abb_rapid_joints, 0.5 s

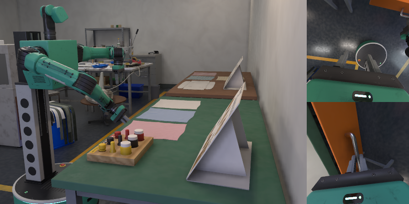R joints 73 9 -119 100 -164 82 27, 567 27 715, 77 -1 -64, -64 0 -77, 12. L joints 82 76 -80 138 90 -93 62, 381 316 941, 0 -1 -100, -1 -100 1, 59. Torso joints 585. Base. Camera 1205 -1611 1250, -27 94 -22, 96 28 -2
T_ROB_R: MoveAbsJ [73.1,9.4,-118.7,100.4,-164.3,82.0,27.3], vmax, fine, tool0;
T_ROB_R: g_MoveTo 11.8;
T_ROB_L: MoveAbsJ [82.0,75.9,-80.1,138.4,90.2,-92.6,61.6], vmax, fine, tool0;
T_ROB_L: g_MoveTo 59.4;
Set_torso [585.3];
Set_base [0.0,0.0,0.0];

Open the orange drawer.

T_ROB_R: MoveAbsJ [73.4,7.1,-122.5,107.1,-164.2,89.2,33.7], vmax, fine, tool0;
T_ROB_R: g_MoveTo 7.0;
T_ROB_L: MoveAbsJ [82.0,75.9,-80.1,138.4,90.1,-92.5,61.5], vmax, fine, tool0;
Set_base [-0.2,0.1,0.0];
